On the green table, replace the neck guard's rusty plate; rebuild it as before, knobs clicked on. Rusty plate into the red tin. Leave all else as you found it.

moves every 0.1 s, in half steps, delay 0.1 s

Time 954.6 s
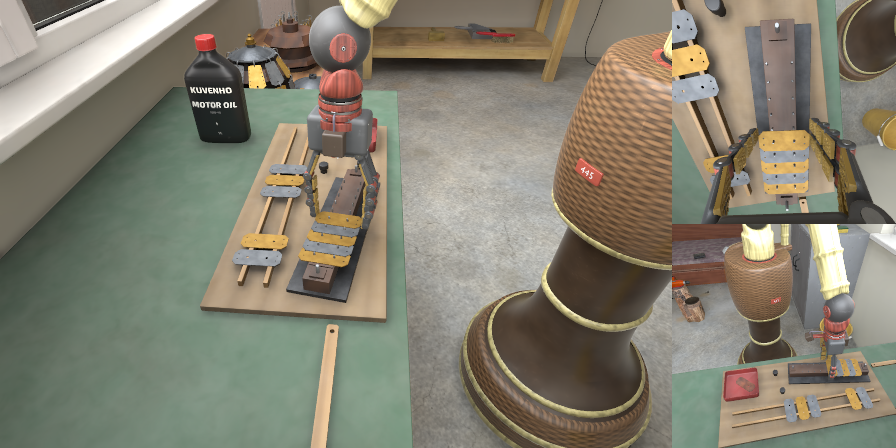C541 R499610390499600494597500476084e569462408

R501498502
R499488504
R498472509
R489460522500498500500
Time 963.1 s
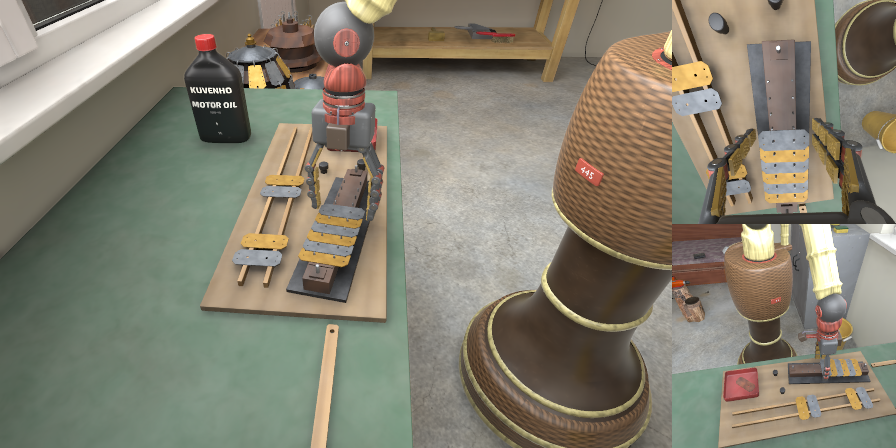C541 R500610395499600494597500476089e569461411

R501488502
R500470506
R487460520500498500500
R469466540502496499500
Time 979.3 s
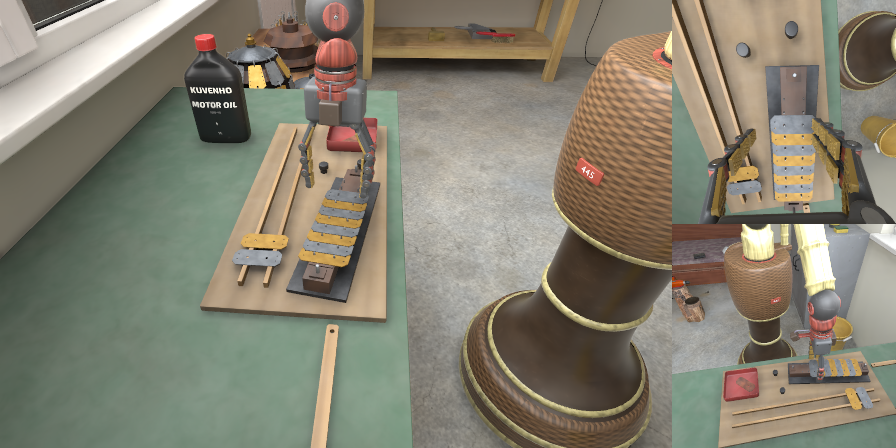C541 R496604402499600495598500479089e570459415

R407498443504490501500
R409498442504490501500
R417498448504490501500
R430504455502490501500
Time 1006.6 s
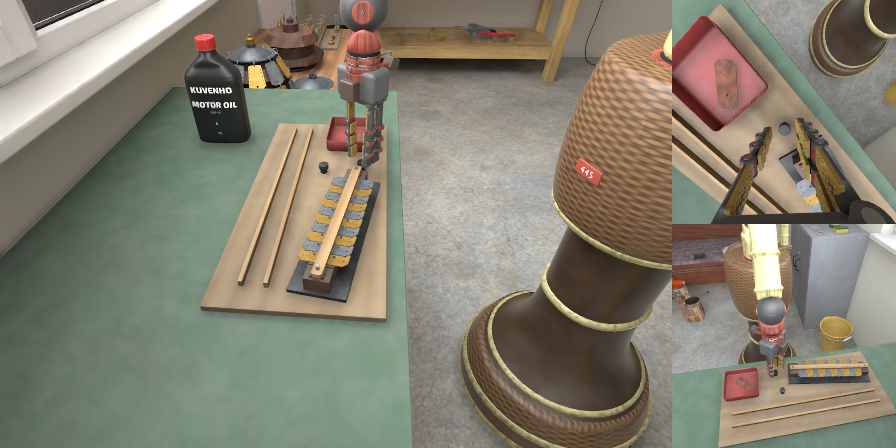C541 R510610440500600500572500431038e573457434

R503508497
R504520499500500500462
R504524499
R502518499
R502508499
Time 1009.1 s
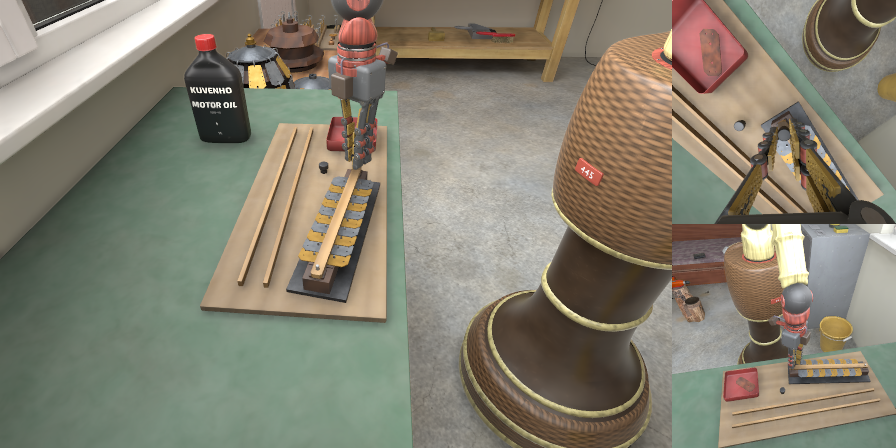C541 R507601423500600500572500431018e575452424

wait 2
R504498501
hold
R502496501
hold
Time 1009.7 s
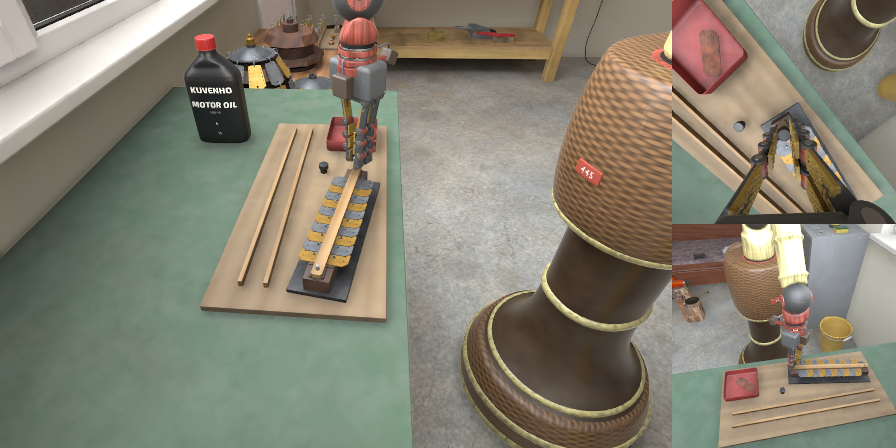C541 R507602423500600500572500431018e576452424

hold
R502500499
hold
R502504499
R502504499
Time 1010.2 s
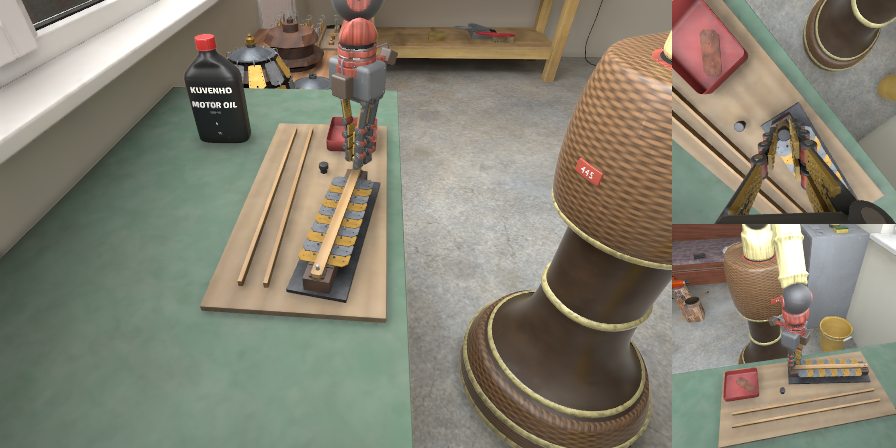C541 R507602423500600500572500431018e575453424

R504508499
R502506499
hold
hold
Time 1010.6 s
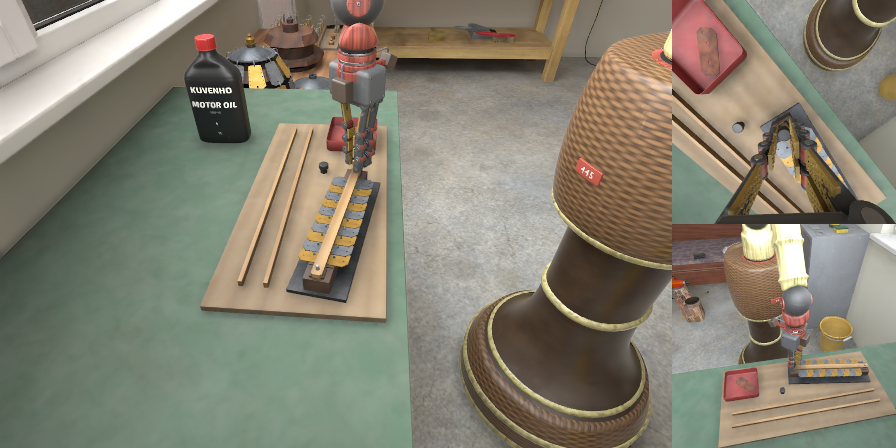C541 R507604423500600500572500431018e575454424

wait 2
R502504499
R502510499
R502518499
R504526499
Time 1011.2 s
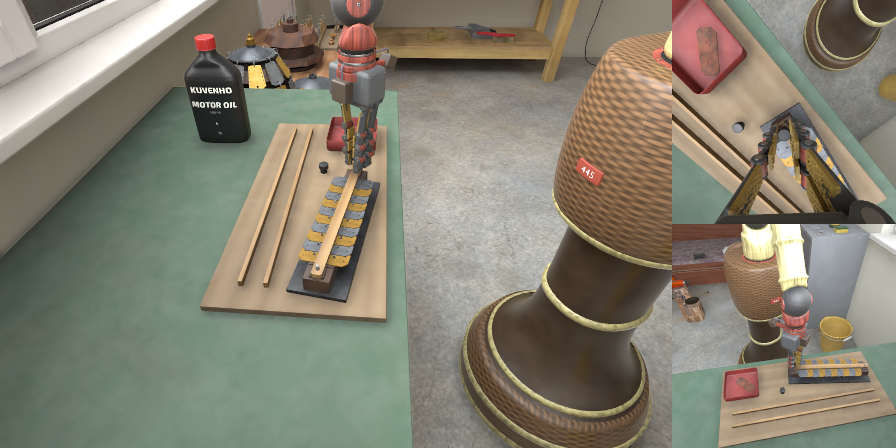C541 R507604423500600500572500431018e574454424

R504532499
R504536499
hold
hold
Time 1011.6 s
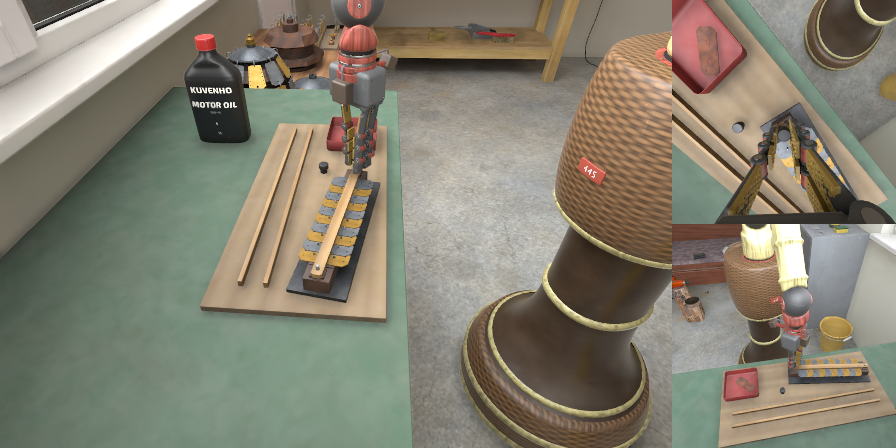C541 R507604423500600500572500431018e573455424

hold
hold
R504520499
R504514499
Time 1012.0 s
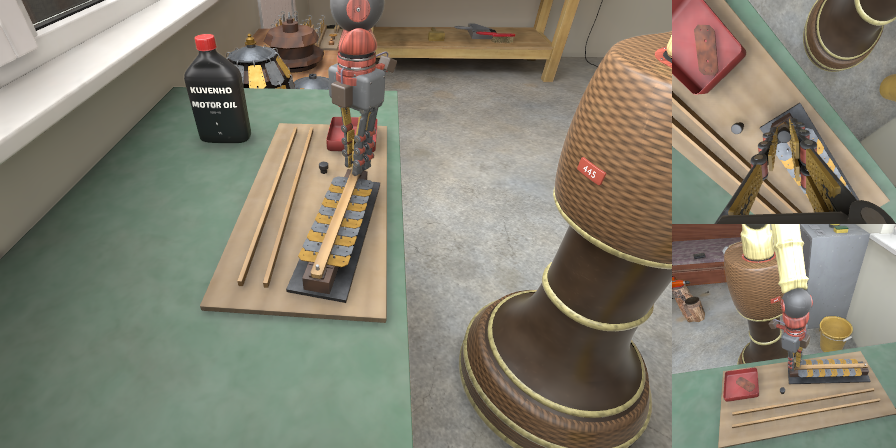C541 R507605423500600500572500431018e573456424

R504506499
R504498499
R504494499
R504492499
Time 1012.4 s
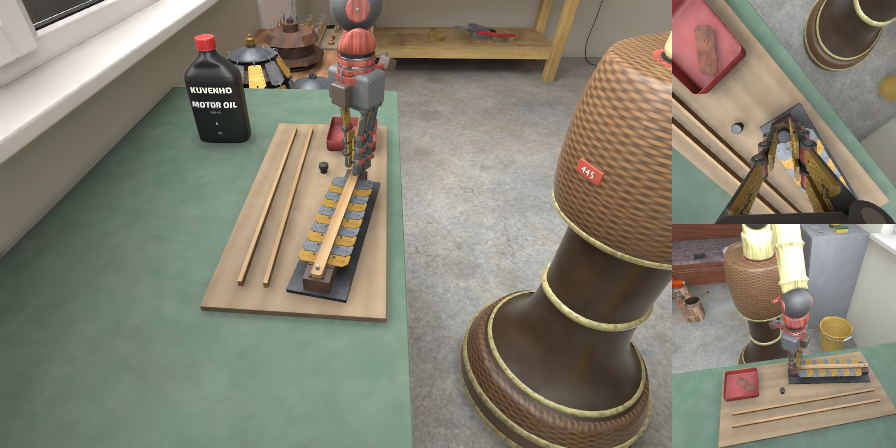C541 R507605423500600500572500431018e573455424

R504490499
hold
hold
hold
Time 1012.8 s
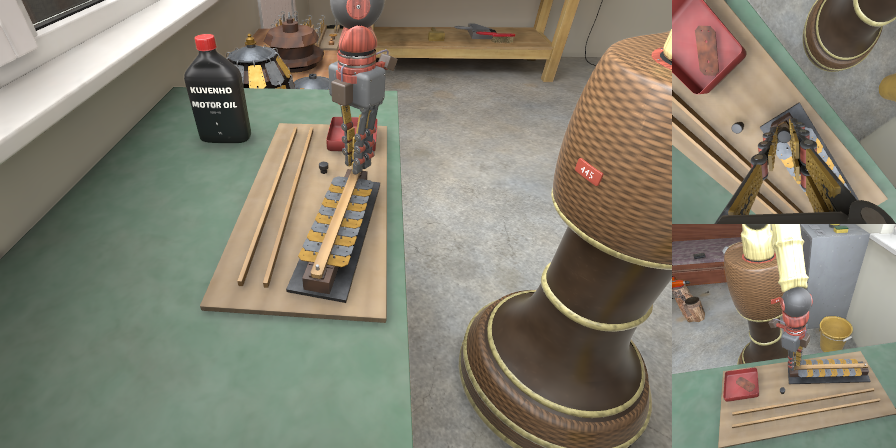C541 R507604423500600500572500431018e574454424

hold
R502494499
R502490499
R502486499
R502488501
R502492501
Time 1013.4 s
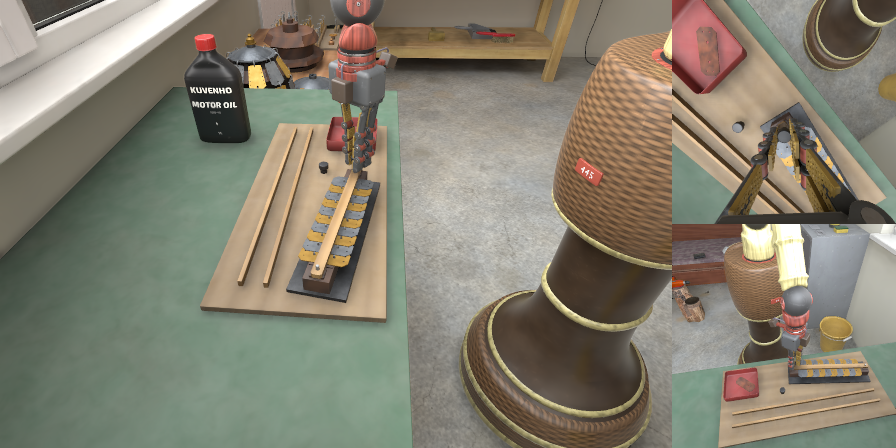C541 R507603423500600500572500431018e575453424

hold
R502496499
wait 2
R504498499
R504500499
R502504499
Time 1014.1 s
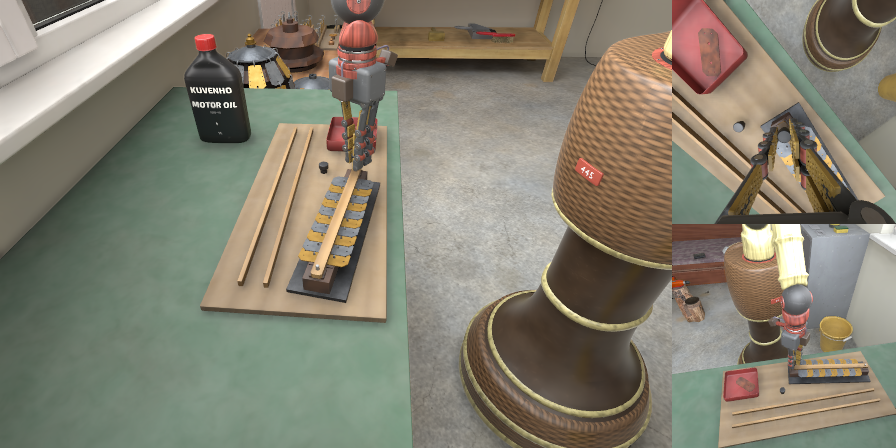C541 R507603423500600500572500431018e575453424

R502506499
R502506499
R502504499
hold
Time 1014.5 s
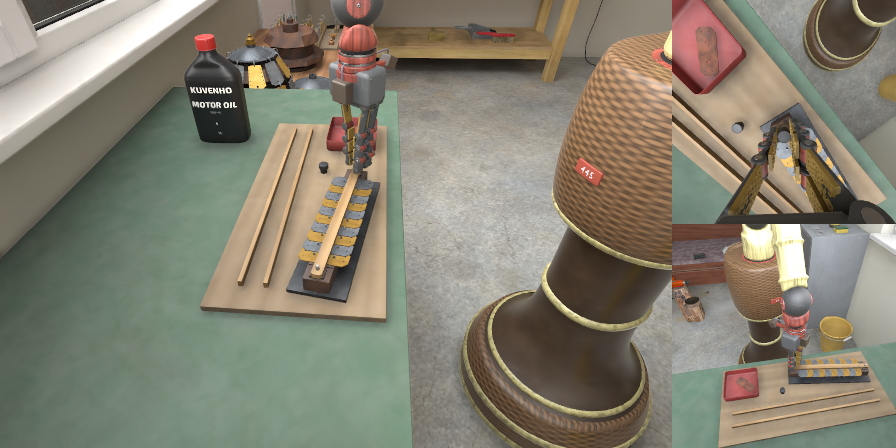C541 R507604423500600500572500431018e574454424

R504500499
hold
hold
R504498499500500500515
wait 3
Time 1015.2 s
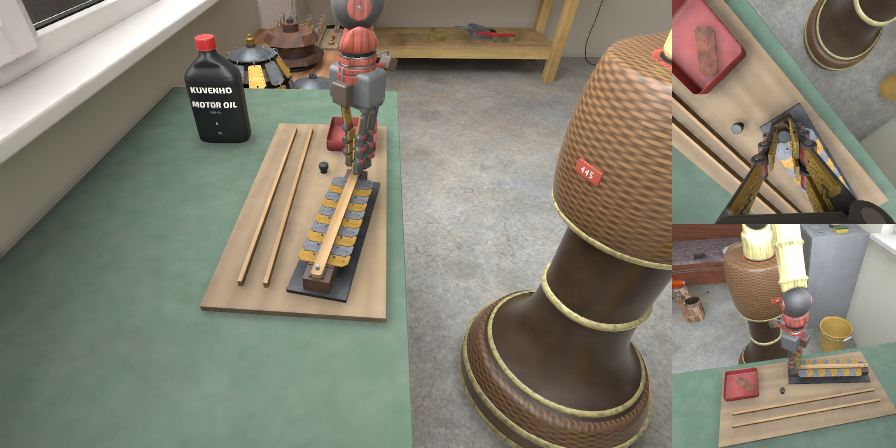C541 R507605423500600500572500431018e574454424

hold
R502496499
hold
hold
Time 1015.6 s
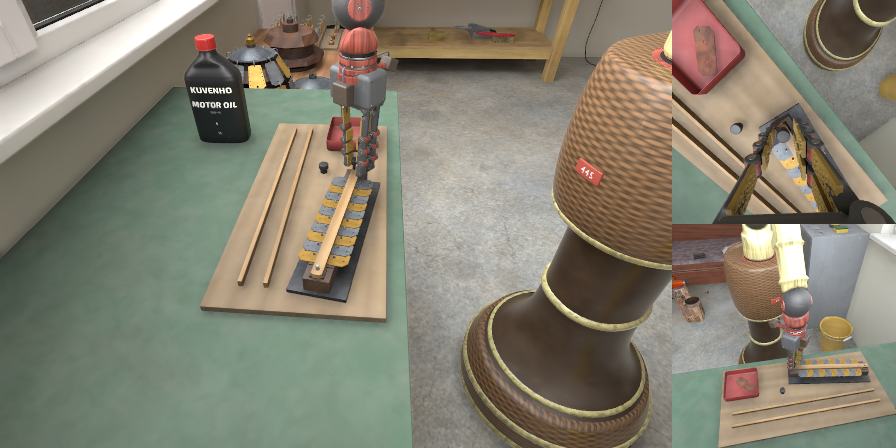C541 R507605423500600500572500431033e574454424

hold
R502492501
R502484499
R502476499
R502470499
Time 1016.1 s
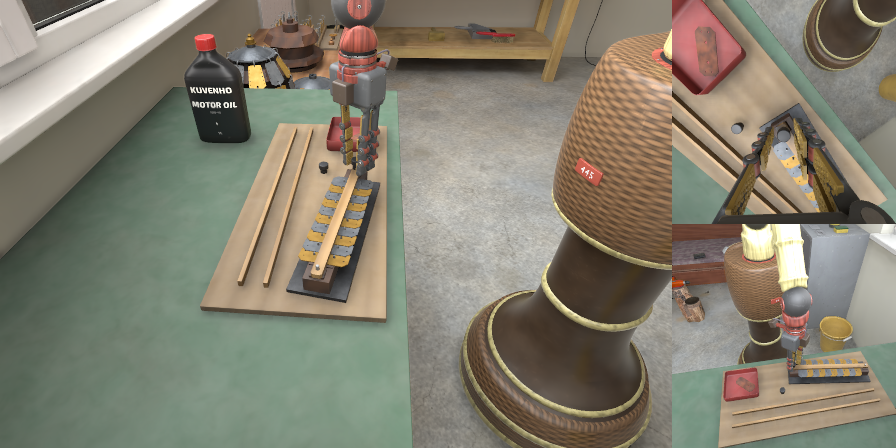C541 R507604423500600500572500431033e575454424

R502474499
R502480499
hold
hold
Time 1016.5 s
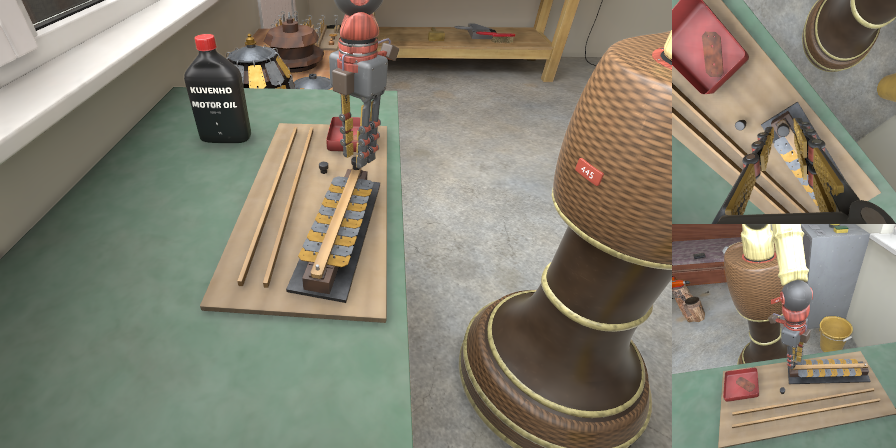C541 R507600423500600500572500431033e576451424

hold
R502496499500500500475
hold
hold
hold
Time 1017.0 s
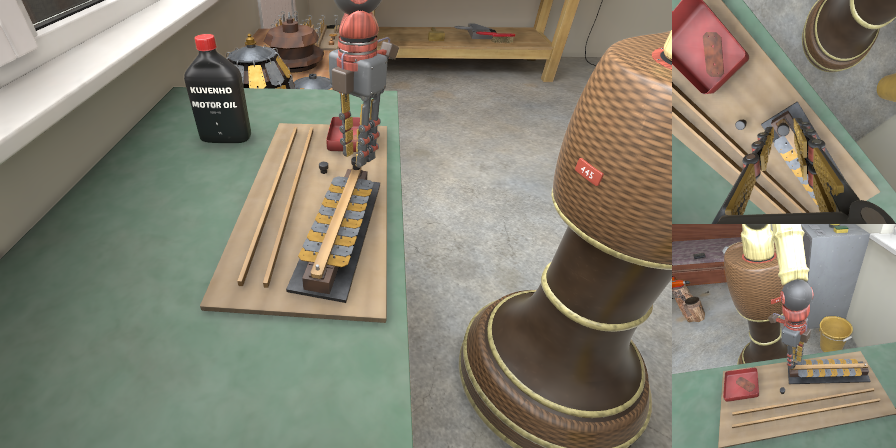C541 R507599423500600500572500431032e577451424

hold
hold
hold
hold
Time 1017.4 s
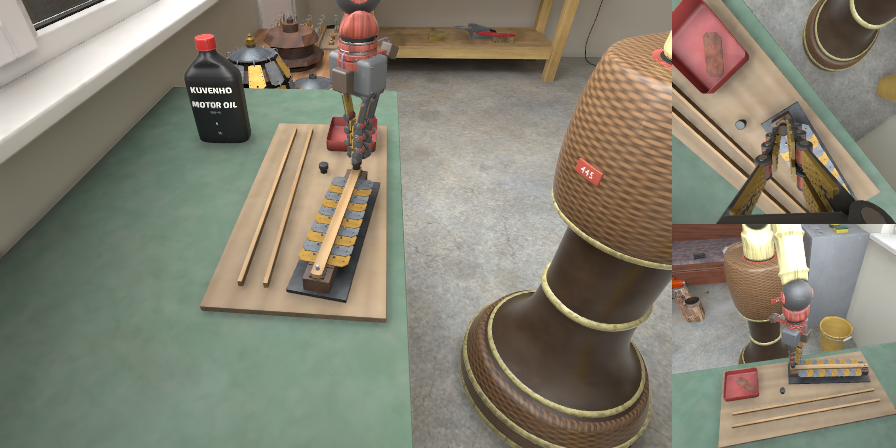C541 R507599423500600500572500431006e577451424

R502498501
R502502499
R502510499
R502516499
R502520501
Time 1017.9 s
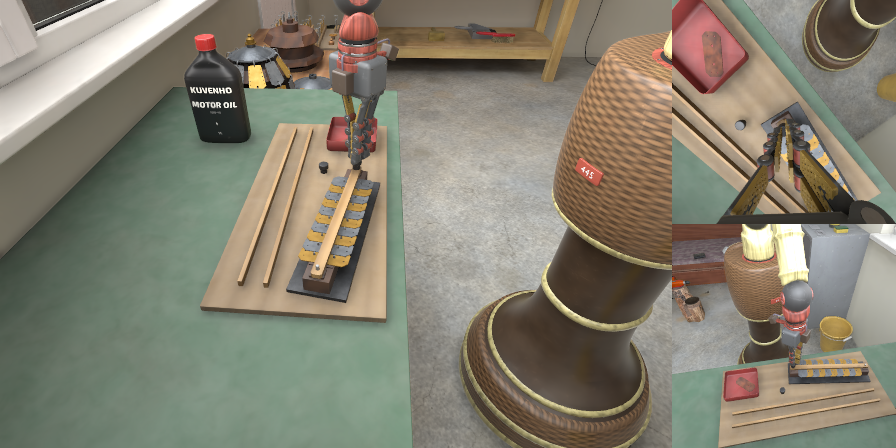C541 R507600423500600500572500431005e576451424

R504528501
R504534501
R504538501
hold
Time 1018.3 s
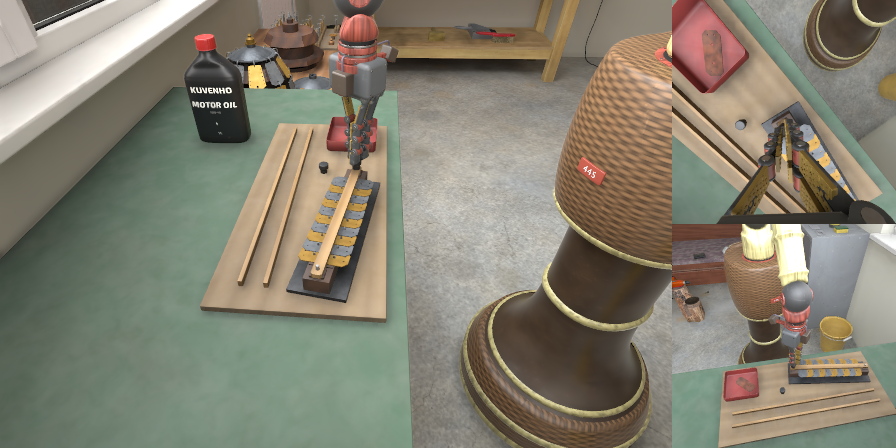C541 R507600423499600500572500431003e575453424

R506538500
R506538500
hold
hold
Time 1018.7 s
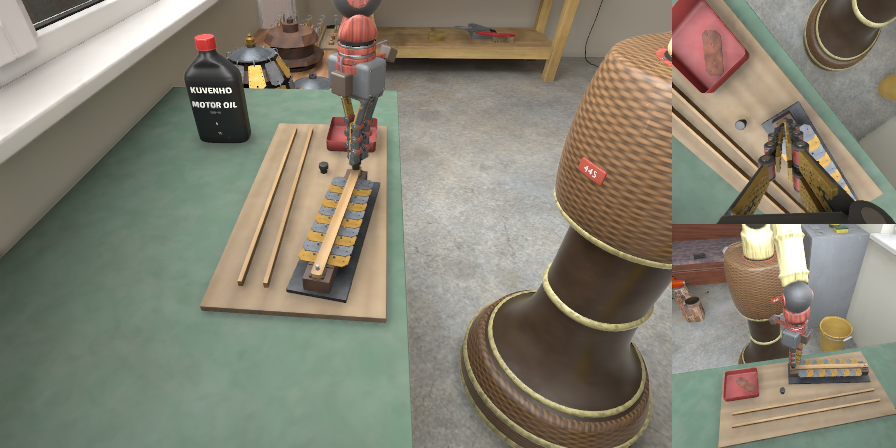C541 R506600423500600500572500431003e575453424

R506530500
R506524500
R506510500
R506498500
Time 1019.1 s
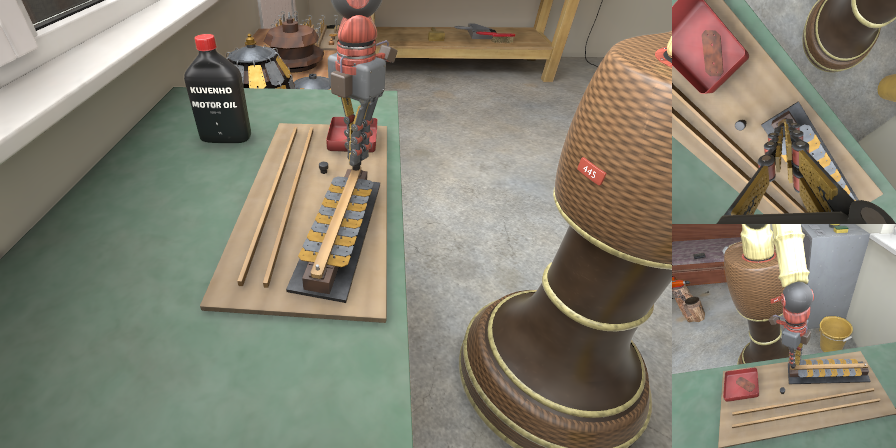C541 R507601423500600500572500431003e575453424

R506490500
R506486500501500502527
hold
hold
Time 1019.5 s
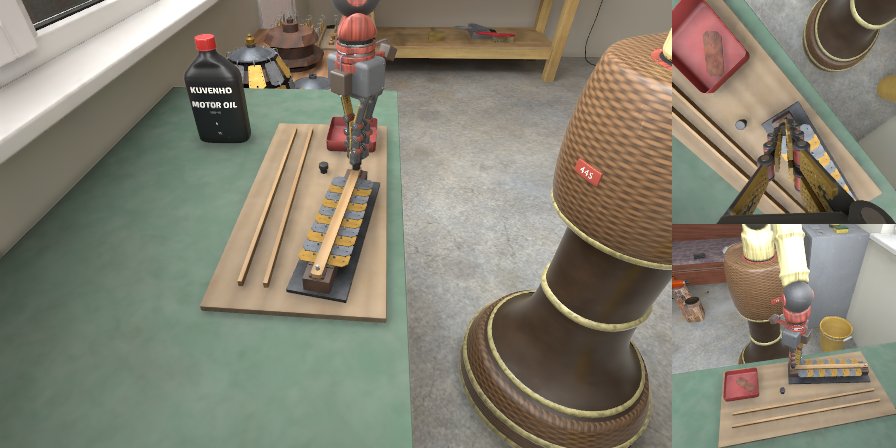C541 R507600423500600500572500431005e576451424

hold
R500496500
hold
hold
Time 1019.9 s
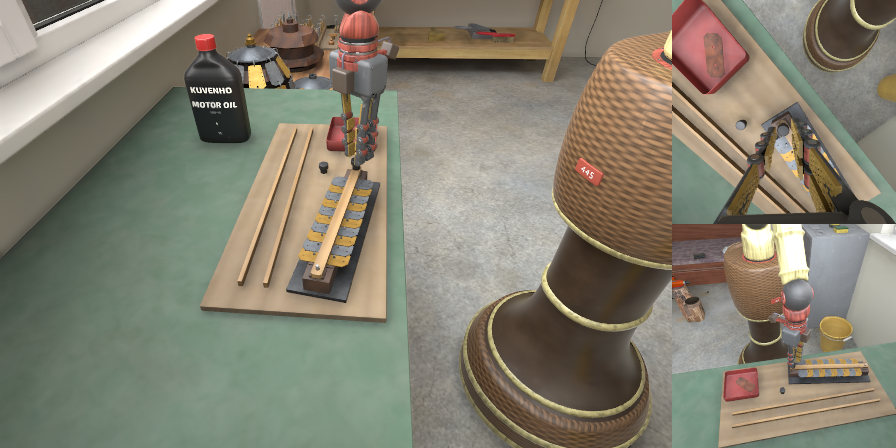C541 R507599423500600500572500431029e577451424

hold
R502498499
R502508499
R502520499
R504524499
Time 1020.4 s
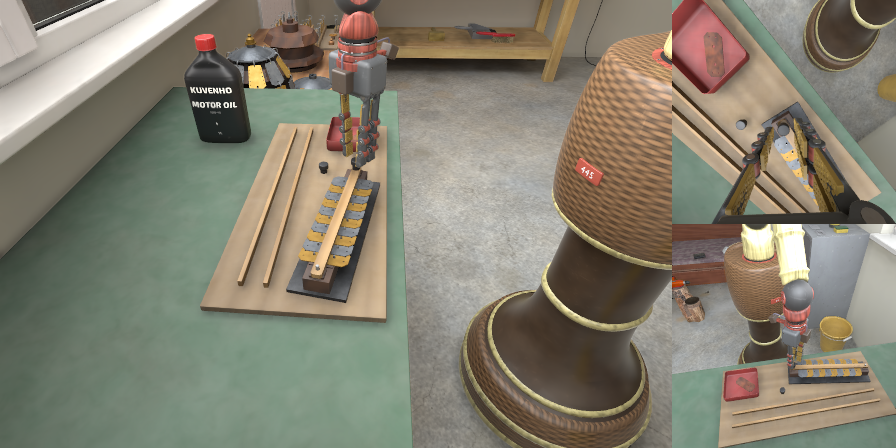C541 R507600423500600500572500431033e576451424

R502518499
R502508501
hold
hold
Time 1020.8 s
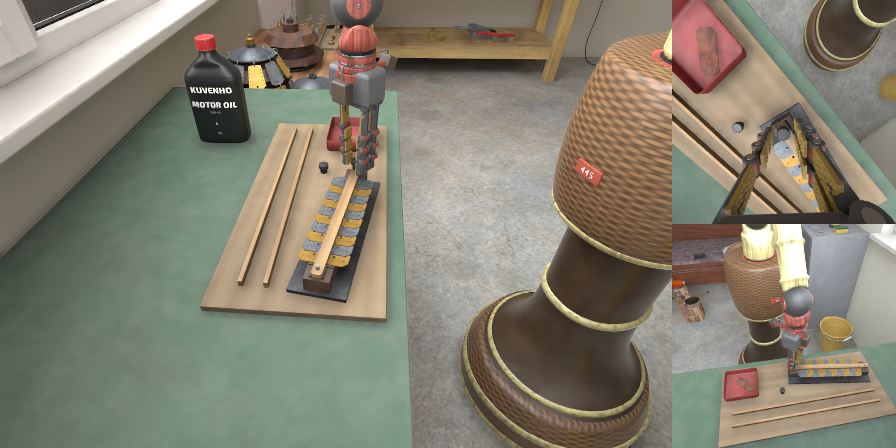C541 R507604423500600500572500431033e574454424

R504496499500500500467
hold
hold
hold
hold
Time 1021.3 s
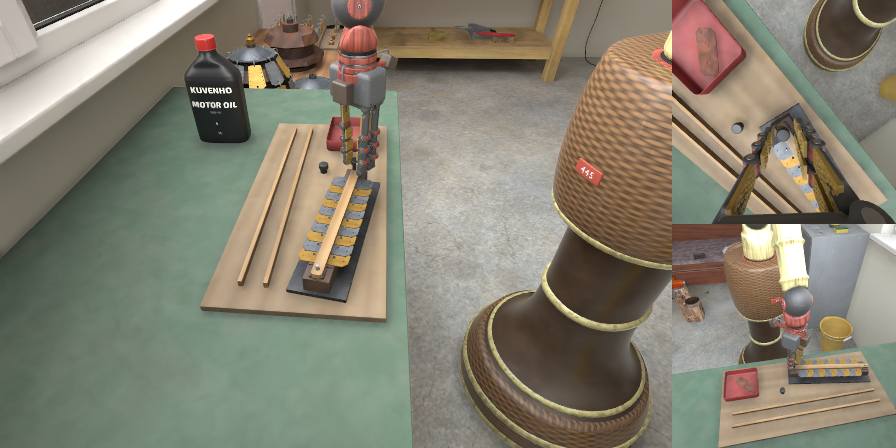C541 R507604423500600500572500431033e574454424

hold
hold
hold
hold
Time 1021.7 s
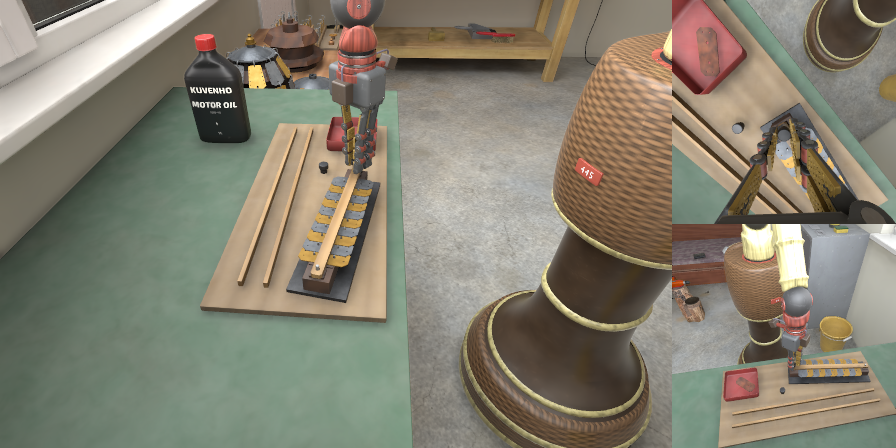C541 R507604423500600500572500431019e574454424

hold
hold
hold
hold
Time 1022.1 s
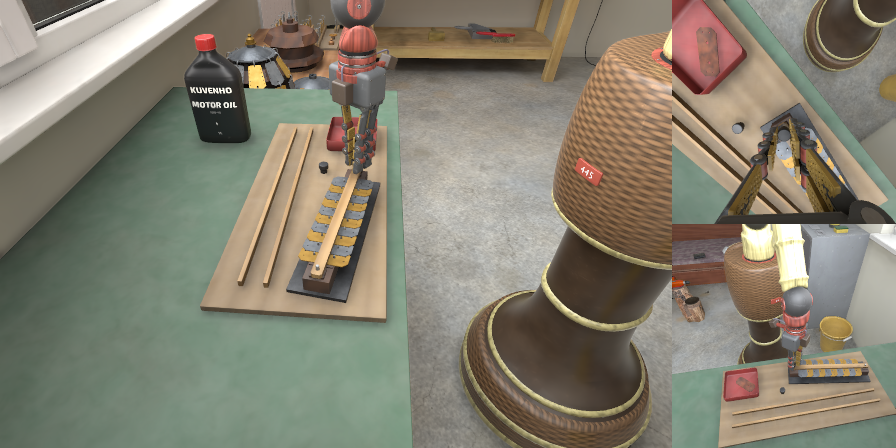C541 R507604423500600501572500431018e574454424

hold
hold
R504494499
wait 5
R504496499
R504498499500500500520
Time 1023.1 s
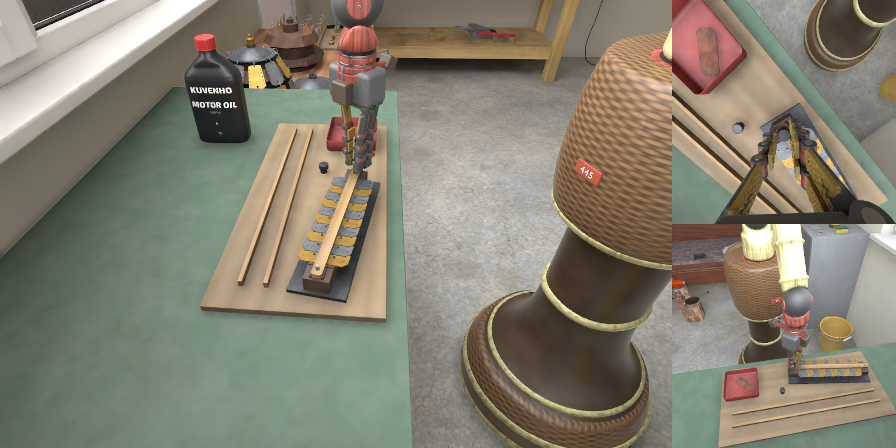C541 R507604423500600500572500431018e575454424

hold
hold
hold
hold
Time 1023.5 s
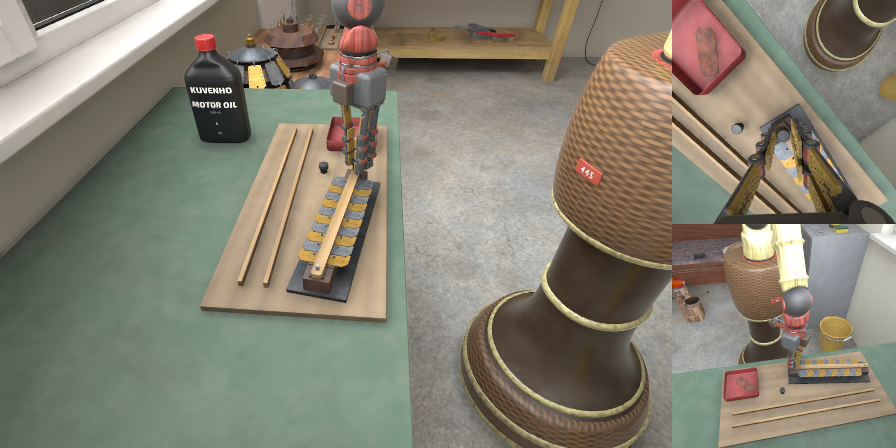C541 R507604423500600500572500431027e574454424

hold
R502494499
R502480499
R500464500
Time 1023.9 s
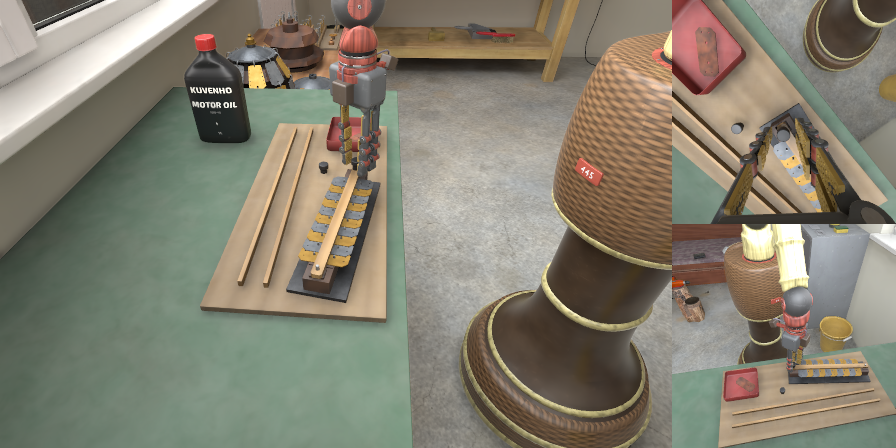C541 R507604423500600500572500431038e574454424

R497456503500494500500
R496462507500486500500
R489476513500476500500
R484490517500468500500
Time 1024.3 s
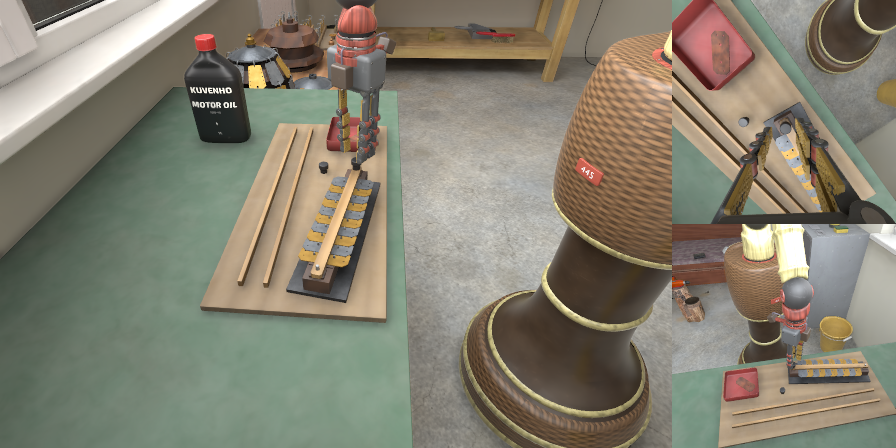C541 R506597424500600500576500435038e577450424

R481498520500462500500
R479498520500460500500
R479496520500460500500
R481496520500460500500
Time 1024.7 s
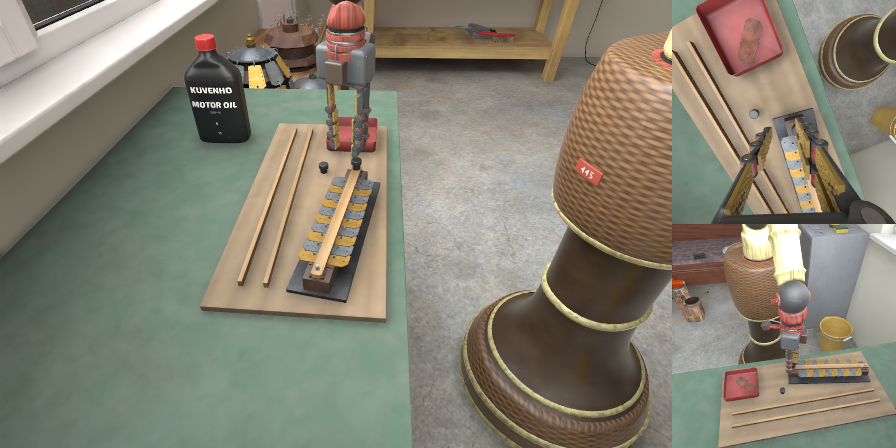C541 R502597428500600500591500458038e575451426

R481496520500460500500
R481498520500460500500
R481496520500462500500
R481498522501462502500
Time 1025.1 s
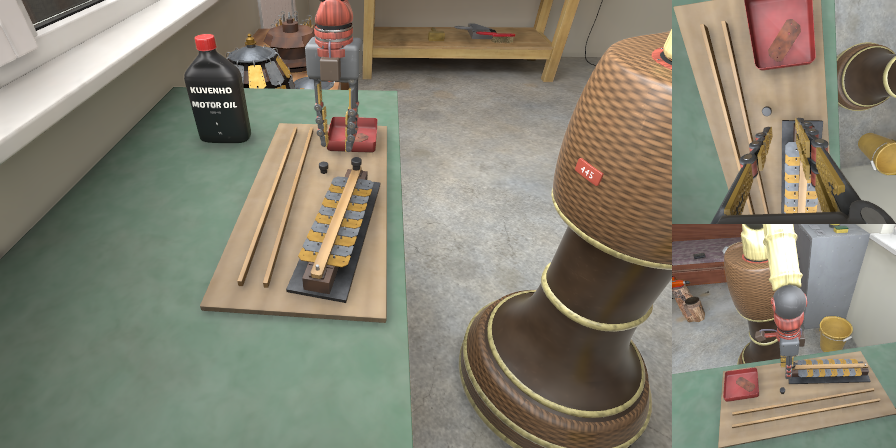C541 R497597432501600500599499485038e573454429

R479496520499460502500
R481500520500460500500
R482512517500464500500
R488530516500470500500
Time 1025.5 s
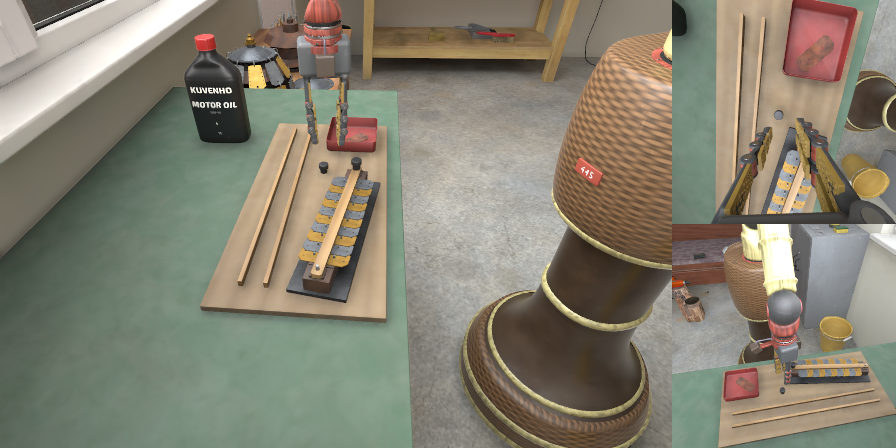C541 R493597436501600500599499512038e571456431

R489546511501476502500
R494556508501484502500
R499548502501492502500
R502530499
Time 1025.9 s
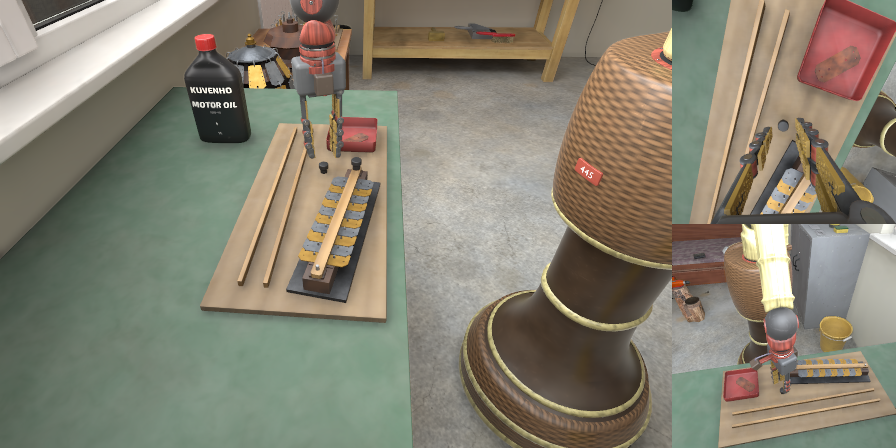C541 R490607439501600500596499527038e566464433

R501510498
hold
hold
hold
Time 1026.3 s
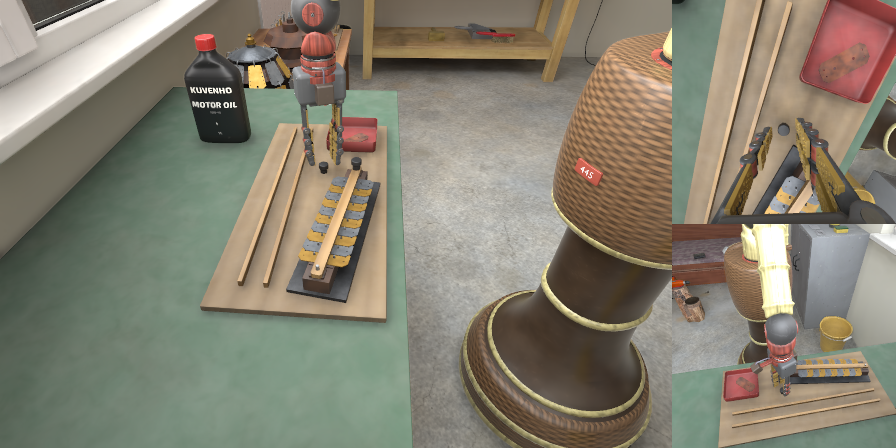C541 R490610439500600500596500527038e565467433

hold
R502508499
R501520498
R501526498
R501518498
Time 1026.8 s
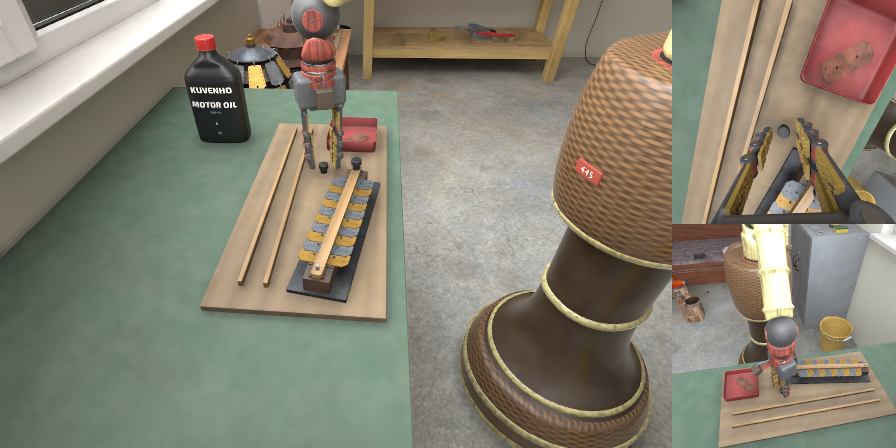C541 R490613438500600500596500527038e564468433

R502506499
R504500499
hold
R504496499500500500462
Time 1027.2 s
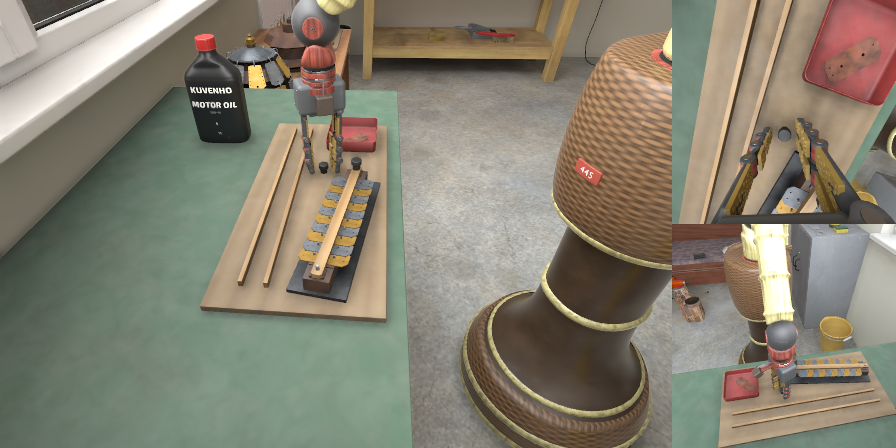C541 R490615439500600500596500527038e563470433

hold
hold
hold
hold
hold
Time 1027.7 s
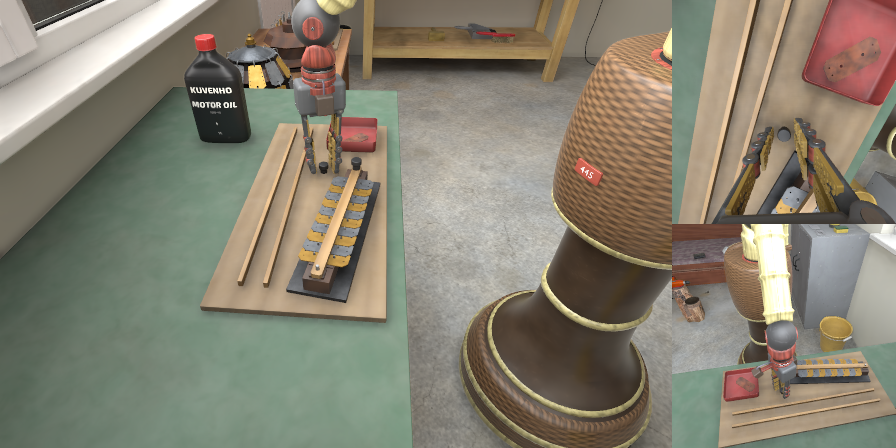C541 R490615439500600500596500527029e563470433

hold
hold
hold
hold
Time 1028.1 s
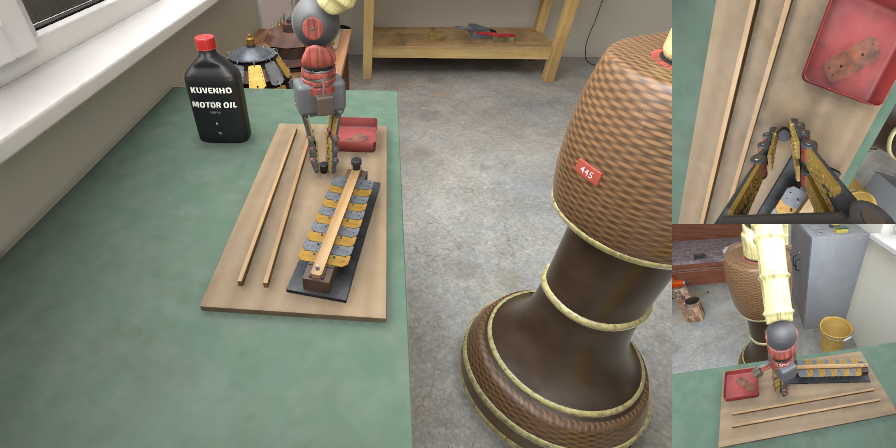C541 R490615439500600500596500527019e563470433

hold
hold
hold
hold
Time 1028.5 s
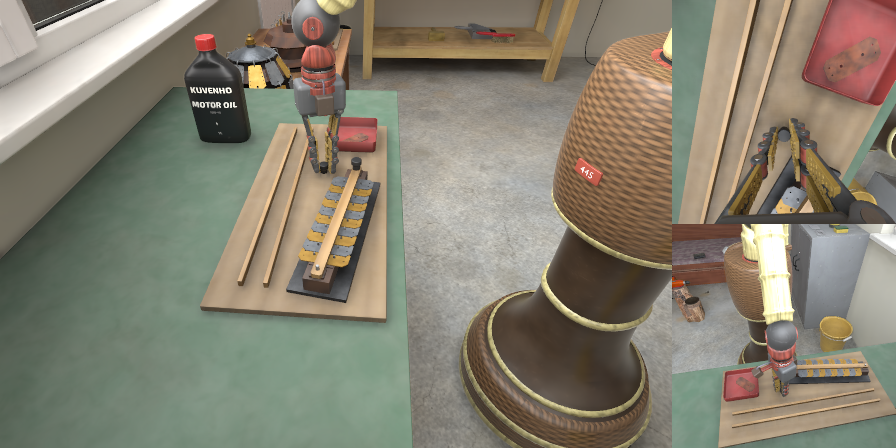C541 R490615439500600500596500527018e563470433

R503482495
R501462489
R500434471
R502420448
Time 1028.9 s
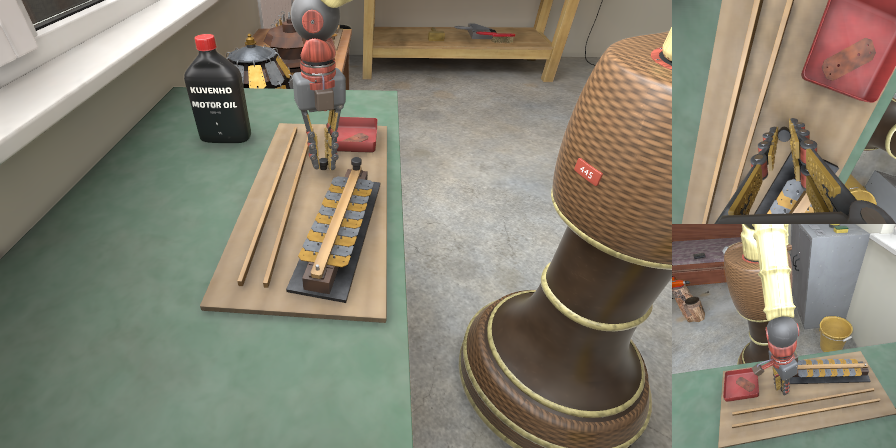C541 R490611437500600500596500527018e564468432

R501426421
R503448404
R500472396
R500488394
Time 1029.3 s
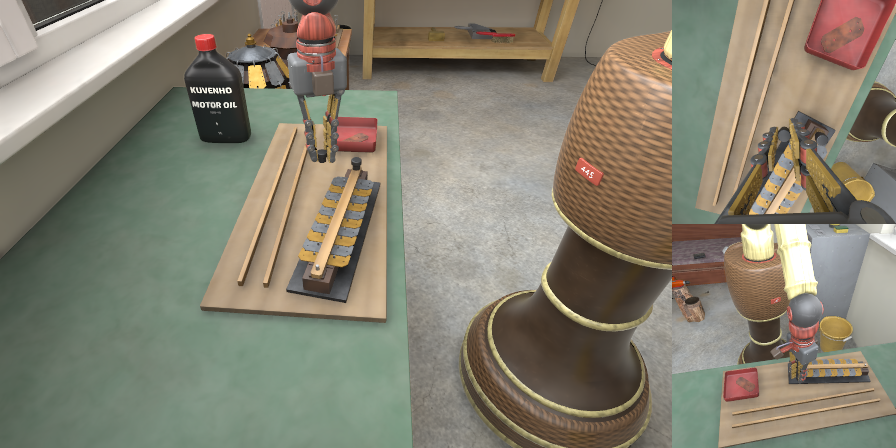C541 R490599421500600501596500527018e568459424

R500496394
R500496396
R501496398
R503496398
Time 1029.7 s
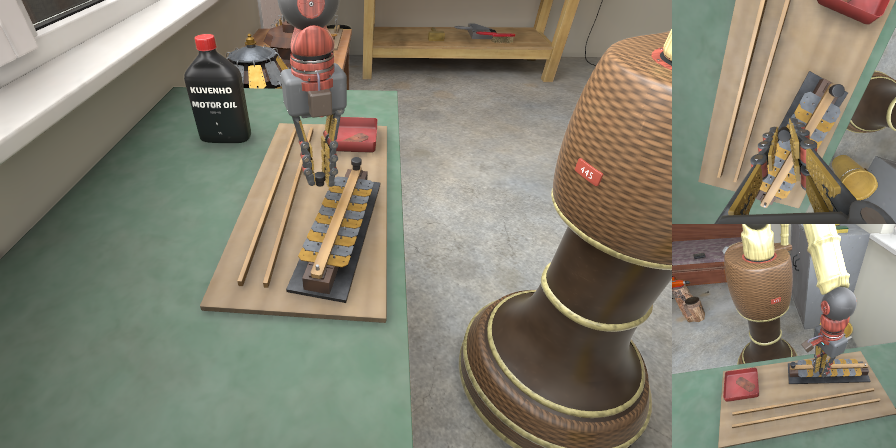C541 R490598400500600501596500527018e569460413

R503498398
R500496396
R500496396
R501498398
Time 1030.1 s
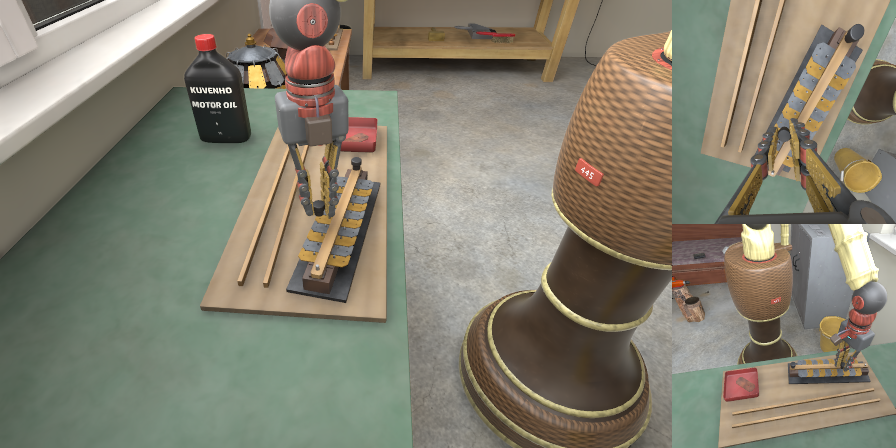C541 R490598378500600501596500527018e569462402

R499496407
R501498421
R502496439
R503498458
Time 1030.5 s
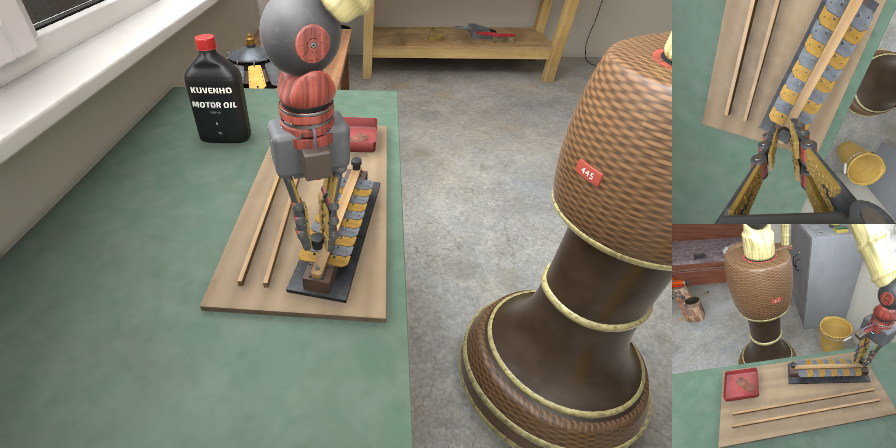C541 R490598360500600501596500527018e569466391

R502502479
R502508493
R500512500
R501510502
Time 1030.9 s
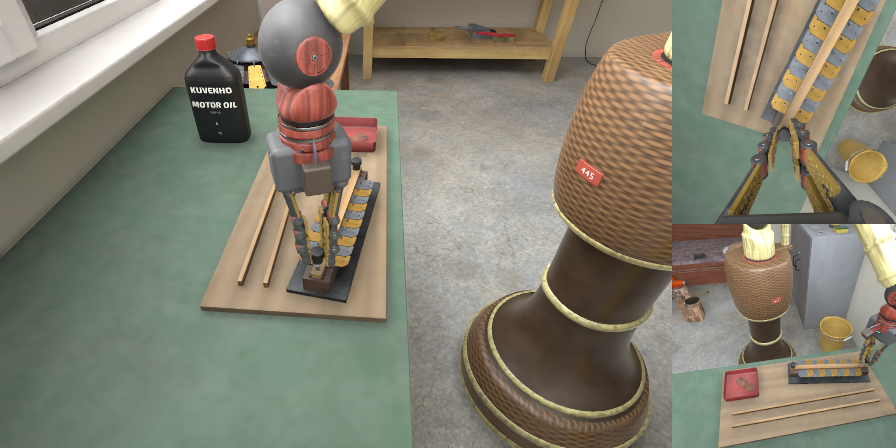C541 R490600355500600500596500527018e569468388

hold
R503498503
R503496503
hold
